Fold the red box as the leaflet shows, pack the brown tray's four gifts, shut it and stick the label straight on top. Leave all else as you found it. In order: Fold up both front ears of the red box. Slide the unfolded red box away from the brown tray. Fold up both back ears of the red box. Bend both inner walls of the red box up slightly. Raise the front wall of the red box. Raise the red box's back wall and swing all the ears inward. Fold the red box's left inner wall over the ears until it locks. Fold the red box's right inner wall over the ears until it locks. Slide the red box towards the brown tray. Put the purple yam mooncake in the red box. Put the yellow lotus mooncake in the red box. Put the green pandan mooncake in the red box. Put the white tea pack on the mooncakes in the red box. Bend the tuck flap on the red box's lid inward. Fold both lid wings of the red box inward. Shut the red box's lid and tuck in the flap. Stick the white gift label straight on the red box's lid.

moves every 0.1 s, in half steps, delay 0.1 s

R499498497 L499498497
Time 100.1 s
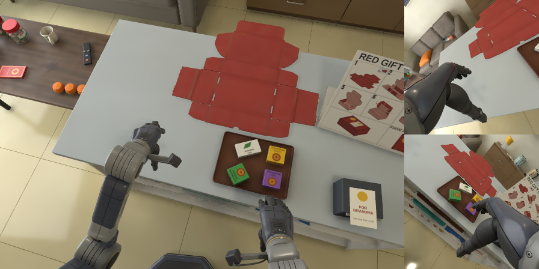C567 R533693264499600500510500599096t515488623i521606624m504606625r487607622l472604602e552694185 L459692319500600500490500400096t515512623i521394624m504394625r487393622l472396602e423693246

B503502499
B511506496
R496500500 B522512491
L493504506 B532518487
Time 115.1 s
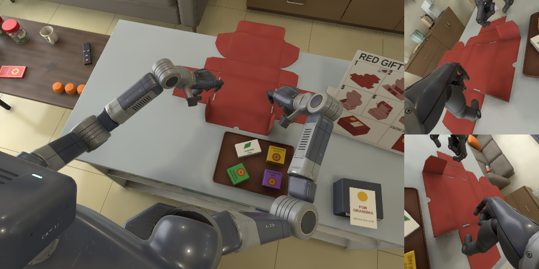C567 R557715361497600505450494586031t516515607i516579608m506544574r490540566l479539560e549680267 L497715378504600502412505453031t515485608i516421608m506456574r490460566l479461560e406690331

R492496488505482493500i501491499 L496498488508516501500t502491498
R489496485508476490500i500496499 L496496483512524502500
R489496483511470489500t500504500i500497500 L496496481515530506500t501499500i501505500
R489494483511468487500 L496496481515532506500i501505500
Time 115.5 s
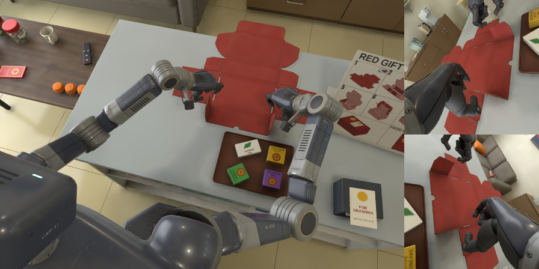C567 R556714359501600508440494580023t517519607i517571607m506544574r490540566l479539560e549681266 L496714376504600507407506463021t517477606i516425607m506456574r490460566l479461560e405691331

R489494485511468487500t500503500 L498496482516532504500t500501500
R489496485511468489500t500502500 L498496482516532504500t500498500i500502500
R490496486511468489500t500500499i500498499 L498496484516532504500t500499499i500502499r500500499l500500499
R492498488511468489500t500502499i500496499m500500498r500500498l500500498e505494498 L497496486516532504500t500499500i500501500e492492510
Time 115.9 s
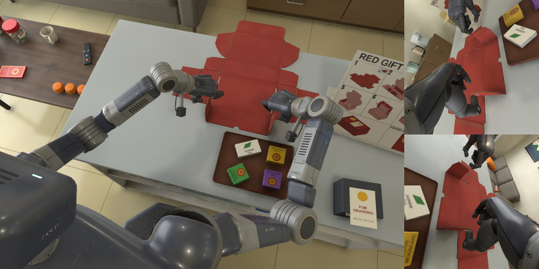C567 R554714356507598519420494560018t516523607i517569608m506544574r490540566l479539560e549682264 L496714373503598520401505490018t517476606i517431607m506456574r490460566l479461560e403691331

R492498488511468489500t500500499i500499500m500499500r499500500l500500499 L499498487516532504500t500499500i500502500
R494498489509468486500t500503500i500498500m500500499r500500499 L500498489516532504500t500501501i500499501
R494502493509470488500t501501501i500502501m500500501r500500501l500500501 L501502492513532505500t500499500r500500501l500500501
R497526501507478492500 L502526501509522504500t500499500i500499500
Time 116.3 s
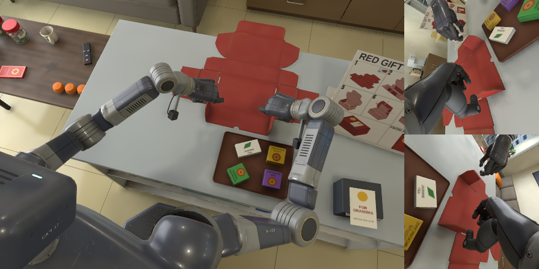C567 R553713355510596528409497541015t516524606i517567607m506543574r490540565l479539559e550681263 L497713371506595529401502512016t517476606i517432607m506456574r490460566l479461559e401690332

R501550509504488495500 L505552508506512502500t500499500
R499558508 L504560506502506501500
R497550503500498500500 L499550502
R496528499 L496528499
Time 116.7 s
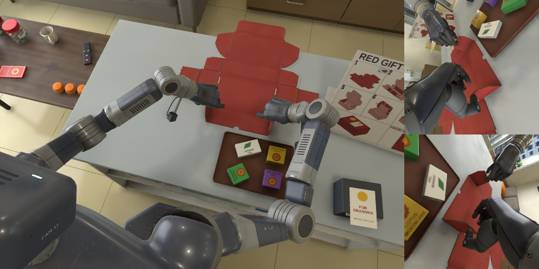C567 R553724356510594532405500531015t517525607i517569608m506543574r490540566l478539560e547684265 L498724372508594533403499524016t517475607i517431608m506456574r490460566l478461560e402692331

L497508497
R499498497
hold
hold
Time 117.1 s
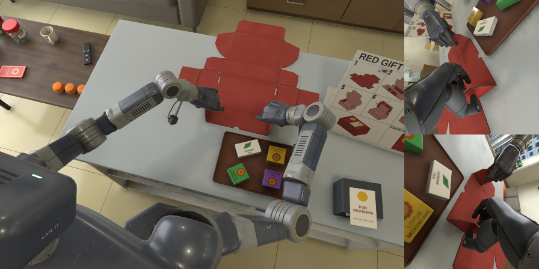C567 R553726356510594532405500530015t517525607i517569608m506543574r490540566l478539560e547685265 L498726372508594533403500524016t517475607i517431608m506456574r490460566l478461560e402692330

R505498498503500499500
R510498495
R508498495501502498500
hold
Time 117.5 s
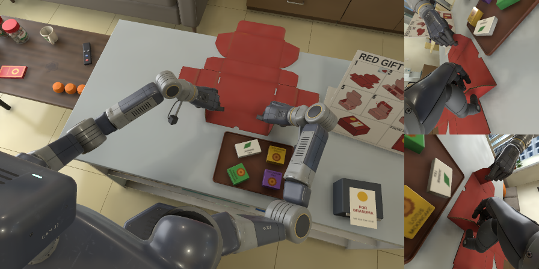C567 R555726356510594533405500531015t517525607i517569608m506543574r490540566l478539560e547685265 L498726372508594533403500524016t517475607i517431608m506456574r490460566l478461560e402692330

hold
hold
Rt500505500i500495500 Lt500495500i500505500
hold
Ri500495500 Li500505500
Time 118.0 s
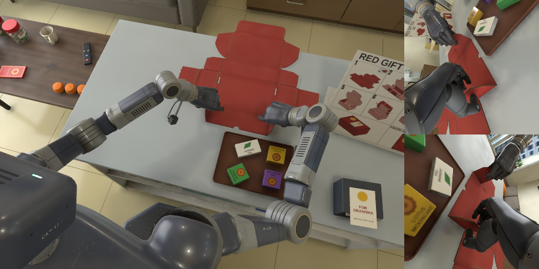C567 R555726356511594533405500531010t517529607i517565608m506543574r490540566l478539560e547685264 L498726372508594533403500524011t517471607i517435608m506456574r490460566l478461560e402692330

Rt500502500i501494500 Li500505500
Lt500499500i500505500
Rt500502500i501494500 Lt500498500i500505500
Rt500503500i500494500 Lt500497500i500505500
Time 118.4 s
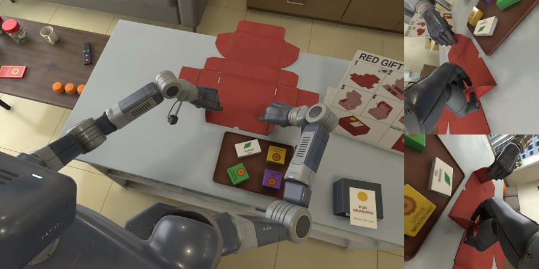C567 R555726356511594533405500531005t517531607i518559608m506543574r490540566l478539560e547685264 L498726372508594533403500524006t517469607i518440608m506456574r490460566l478461560e402692330

Rt500503500i500494500 Lt501496500i501505500
Rt500504499i501494499 Li501505500
Rt500504499 Lt500501500i500505500
Lt500500499i500501499r500500499
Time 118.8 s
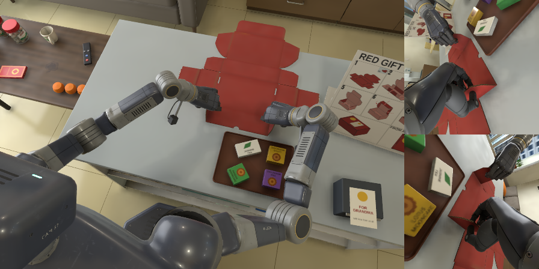C567 R555726356511594533405500531000t517535607i519552608m506543574r490540566l478539560e547685264 L498726372508594533403500524000t518467607i519446608m506456574r490460566l478461560e402692330

Rt500502498i500497498 Lt501494496i501505496m500500498r500499498l501500498
Rt501508495i502492494m500500497r500500497l501500498 Lt501487493i502509493m500500497r500500497l501500497
Rt502514491i503487490 Lt502484491i503512491m500500497r500500497
Rt502515491i503487490m500500497r500500497l501500497 Li502509494m500500497r500500497l501500497
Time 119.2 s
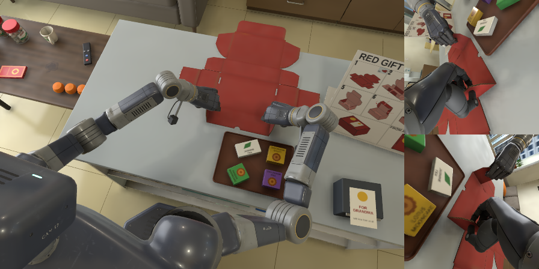C567 R555726356511594533405500531000t517536605i519551607m506544572r490540564l479539558e547685264 L498726372508594533403500524000t518464605i520450605m506456572r490460563l479461557e402692330

Rt502516491i503486490m500500497r500500497 Lt502484491i502512493m500500497r500500497
Rm500500497r500500497l501500498 Lm500500497r500500497l500500498
Rm500500497r500500497l500500498 Lm500500497r500500497l500500498
R490498503500500500500i503485490m500500497r500500497l500500498 L490498503m500500497l500500498
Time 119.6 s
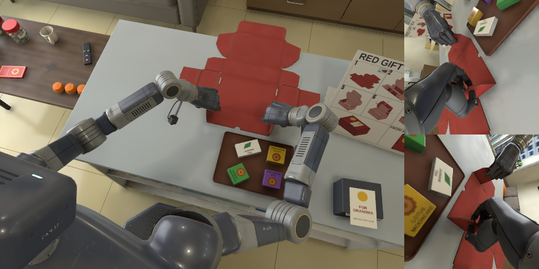C567 R555726356511594533405500531000t518537606i520551607m506544569r490540561l479539555e547685264 L498726372508594533403500524000t518464606i520450606m506455568r491460560l479461554e402692330

R475498510e500498504 L478498507m500500497r500499497l500499498
R456496515m500500497r500501498l500501498 L463498512500498500500
R443496521 L451498516m500500497r499499498l500499498
R433498524500498500500m500500497r500501498l500501498 L442498518
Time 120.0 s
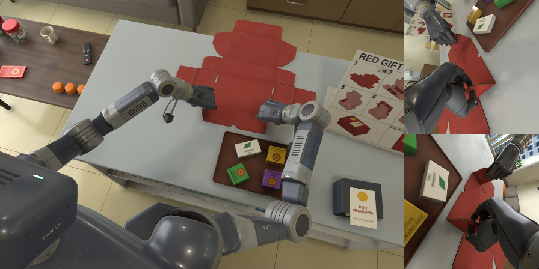C567 R547726359511594533405500531000t517537606i519550608m506544565r490540558l479540553e546686265 L491726375508594533403500523000t518464606i520450606m507455565r490459557l479460552e397694330

R431498523 L440498518
R433498519 L440498518m500500499r500498499l500499499
R433498519m500501499r499501499l500501499e491506514 L437498519
R433498519e492502514 L433498519
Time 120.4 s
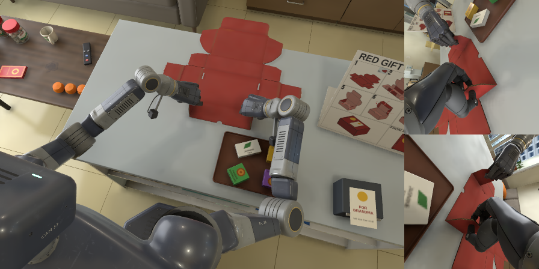C567 R535726364510594533405500530000t517537606i519550608m506544563r490541557l478541552e543688268 L480726378508594533403500523000t518464606i520450606m507455563r490458556l478459551e391696328

R432496517 L431498519
R430498514i503485488r500502500 L432498517
R432498517 L432500517e463506490
R432498515 L430500514e463506490
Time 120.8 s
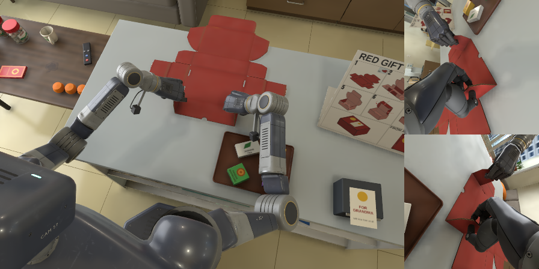C567 R520726368511594533405500530000t517537606i520550608m506545563r490543556l478542551e541689271 L465726383508594533403500523000t518464606i520450606m507455563r490457556l478458551e384699326

R431498512 L430498514e468506488
R431498508 L430498510e472508485
R430498505 L430498505e470508482
R430498499 L430498499e471510480
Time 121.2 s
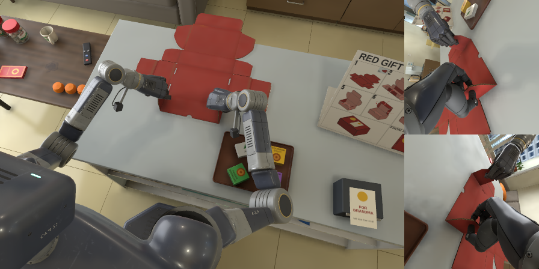C567 R505726371511594533405500530000t517537606i520550608m506545563r490543556l478542551e538691275 L450726385508594533403500523000t518464606i520450606m507455563r490457556l478458551e376701322

R430498493 L431500495e473512477
R431498491 L431500491e474512473
R431498489 L430498488e477510472
R431500484 L431500484e479510471
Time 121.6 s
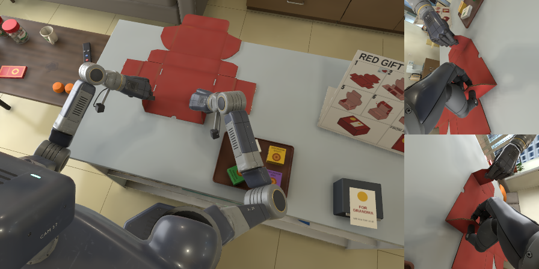C567 R488726369511594533405500530000t517537606i520550608m506545563r490543556l478542551e534693277 L433726384508594533403500523000t518464606i520450606m507455563r490457556l478458551e369704315

R432498483 L434500483e479512471
R441498482 L440498484
R453498482 L453498484
R471498487 L470500489
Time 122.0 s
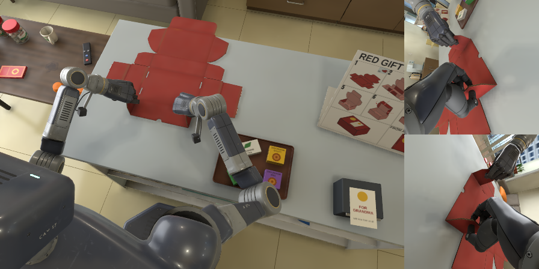C567 R475726366511594533405500530000t517537606i520550608m506545563r490543556l478542551e531695279 L420726381508594533403500523000t518464606i520450606m507455563r490457556l478458551e365707309

R488498493 L488500493
hold
Lt502485491i503513491
hold
hold
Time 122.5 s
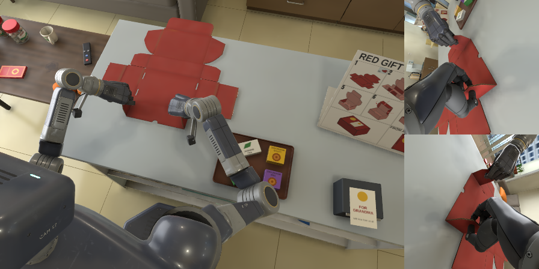C567 R474726365511594533405500530000t517537606i520550608m506545563r490543556l478542551e531695279 L419726380508594533403500523000t518464606i520450606m507455563r490457556l478458551e365707308

hold
R503500499
L503500499
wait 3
R484498492 L483498494
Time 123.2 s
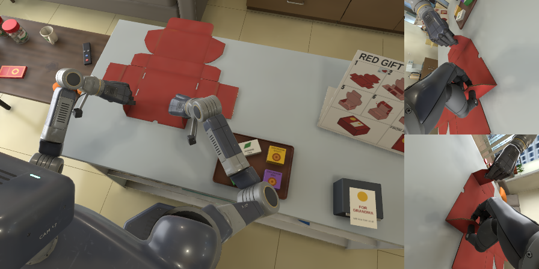C567 R474726366511594533405500530000t517537606i520550608m506545563r490543556l478542551e531695279 L419726380508594533403500523000t518464606i520450606m507455563r490457556l478458551e365707308

R466498487 L466498489
R453498478 L452498480
R447498469 L447498469
R452498458 L452500456
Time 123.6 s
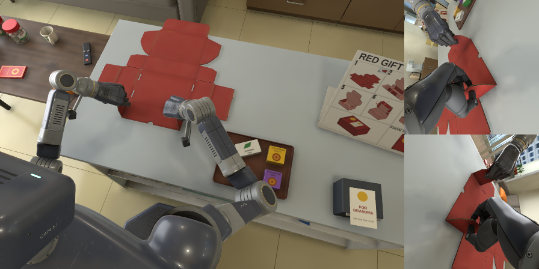C567 R466726362511594533405500530000t517537606i520550608m506545563r490543556l478542551e528697279 L412726377508594533403500523000t518464606i520450606m507455563r490457556l478458551e364709303

R462498449e493514480 L460500448
R473498441e497516469 L473498443
R481500437e495520462 L482498440
R490500447 L490500447
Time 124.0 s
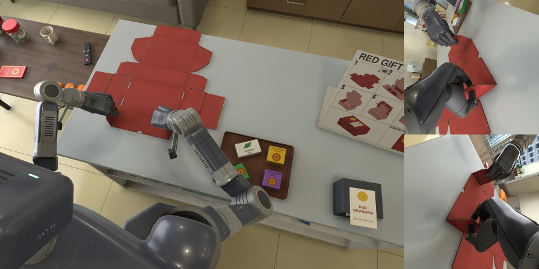C567 R459726353511594533405500530000t517537606i520550608m506545563r490543556l478542551e527700275 L404726368508594533403500523000t518464606i520450606m507455563r490457556l478458551e366712294

R493498461 L494500459
R497498480 L497500480
R498500493 L498500493
R501500498
